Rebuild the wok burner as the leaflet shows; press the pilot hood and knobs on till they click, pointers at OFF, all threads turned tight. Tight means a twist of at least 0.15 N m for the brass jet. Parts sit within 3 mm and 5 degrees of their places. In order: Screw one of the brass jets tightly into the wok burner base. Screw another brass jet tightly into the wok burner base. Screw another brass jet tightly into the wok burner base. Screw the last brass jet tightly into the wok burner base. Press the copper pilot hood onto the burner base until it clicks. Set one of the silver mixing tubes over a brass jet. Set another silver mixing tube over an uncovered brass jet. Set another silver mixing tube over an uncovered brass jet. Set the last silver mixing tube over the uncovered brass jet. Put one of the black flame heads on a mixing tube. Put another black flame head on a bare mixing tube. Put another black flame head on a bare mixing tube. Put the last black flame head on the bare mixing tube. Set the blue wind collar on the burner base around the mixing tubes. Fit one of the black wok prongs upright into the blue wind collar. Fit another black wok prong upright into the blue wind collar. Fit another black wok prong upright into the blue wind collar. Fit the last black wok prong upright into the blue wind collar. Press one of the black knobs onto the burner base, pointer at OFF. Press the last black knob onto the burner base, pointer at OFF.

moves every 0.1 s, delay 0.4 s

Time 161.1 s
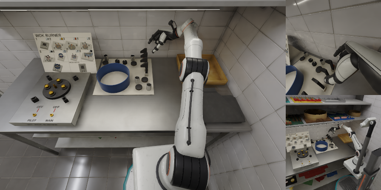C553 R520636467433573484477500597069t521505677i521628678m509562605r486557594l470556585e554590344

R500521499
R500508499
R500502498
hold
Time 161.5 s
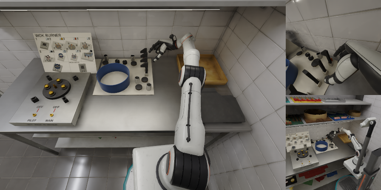C553 R521657467431571483476500597069t521505677i521628678m509562605r486557594l470556585e556601346

hold
hold
hold
R499498499
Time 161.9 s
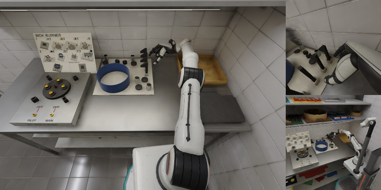C553 R521663467431571483476500597069t521505677i521628678m509562605r486557594l470556585e556603347

R499498498
hold
hold
hold
R497504500500500499500
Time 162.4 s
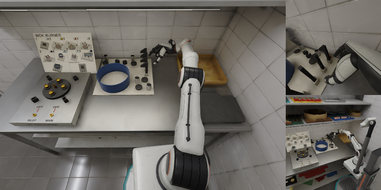C553 R521663467431571483476500597069t521505677i521628678m509562605r486557594l470556585e556602347

R494509502500500498500
R491511502
R491511501
R490511500
R490510500
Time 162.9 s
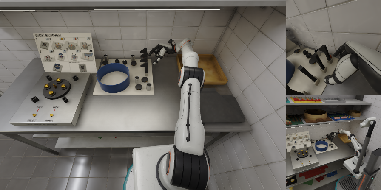C553 R521664467432571483476500597069t521505677i521628678m509562605r486557594l470556585e555602347

R490508500
R491505499500500500500
R492502499500499500500
R492500499500498501500
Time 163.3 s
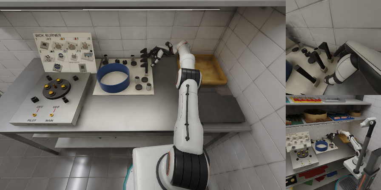C553 R517669468432572483476500597069t521505677i521628678m509562605r486557594l470556585e554606348

R491499498
R491499498500499501500
R491498498500498501500
R492500498500498501500
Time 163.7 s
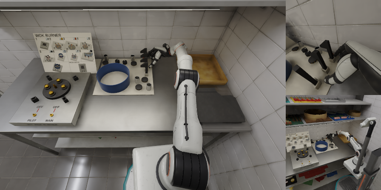C553 R513672469433572483475500597069t521505677i521629678m509562605r486557594l470556585e552607349

R493499498500498502500
R494499498
R496500499
hold
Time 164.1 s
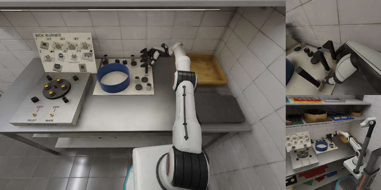C553 R509672468432571480473500596069t521505677i521629678m509562605r486557594l470556585e551611349

R500499498
hold
hold
R506498499500501499500t500502500i500499500
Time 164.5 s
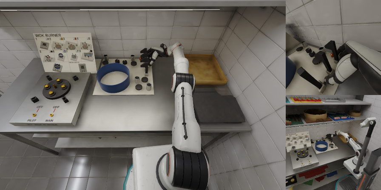C553 R506672468431570479471500596069t521505677i521629678m509562605r486557594l470556585e550614349

R513497499500502498500t500507500i500493500
R519496499501504498500t500511500i500490500
R522494499501504498500t500510500i500490500
R523487498t500510500i500489500
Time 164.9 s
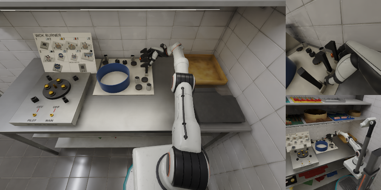C553 R506672468431570479471500596069t521505677i521629678m509562605r486557594l470556585e550614349

R522479497500501499500t500509500i500489500
R520472494501502497500t500509500i501502500
R517468493503502495500t500509500i500507500
R514464492505503492500t500509500
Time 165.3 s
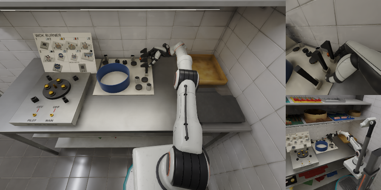C553 R514671468432571483476500597054t521515677i521619678m509562605r486557594l470556585e552607348

R512462491506503489500t500510500
R507457489507504486500t500511500
R503455489508504484500t500502500
R486459490510502481500t501506498i501489499m500500498r500500498l500500499
